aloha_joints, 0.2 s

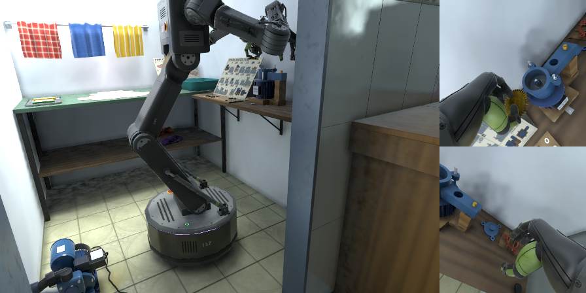R joints 52 46 -43 123 47 -93 47, 473 -184 1019, 0 0 -100, 99 14 0, 56, tips 15 11 124, 21 82 126, 4 83 126, -13 83 122, -28 85 109. L joints 64 49 -58 118 51 -85 49, 490 175 1017, -1 1 -100, -98 17 1, 6, tips 17 -32 107, 18 -60 108, 6 -45 62, -10 -43 56, -22 -41 51. Torso joints 456. Base. Camera -329 -1296 1027, 35 88 -32, 93 -38 -3
[1.113, 0.848, -1.006, 2.065, 0.892, -1.491, 0.863, 0.06, 0.017, -0.032, 0.107, 0.018, -0.060, 0.108, 0.006, -0.045, 0.062, -0.010, -0.043, 0.056, -0.022, -0.041, 0.051, 0.910, 0.804, -0.753, 2.142, 0.816, -1.622, 0.812, 0.58, 0.015, 0.011, 0.124, 0.021, 0.082, 0.126, 0.004, 0.083, 0.126, -0.013, 0.083, 0.122, -0.028, 0.085, 0.109, 0.456, 0.000, 0.000, 0.000]

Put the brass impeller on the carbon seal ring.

[1.164, 0.709, -1.053, 1.957, 0.857, -1.501, 0.872, 0.00, 0.018, -0.042, 0.102, 0.020, -0.048, 0.101, 0.006, -0.045, 0.062, -0.010, -0.044, 0.056, -0.021, -0.041, 0.051, 0.906, 0.806, -0.754, 2.144, 0.814, -1.619, 0.813, 0.58, 0.015, 0.012, 0.124, 0.021, 0.082, 0.126, 0.004, 0.082, 0.126, -0.013, 0.083, 0.122, -0.028, 0.086, 0.110, 0.457, 0.000, 0.000, 0.000]
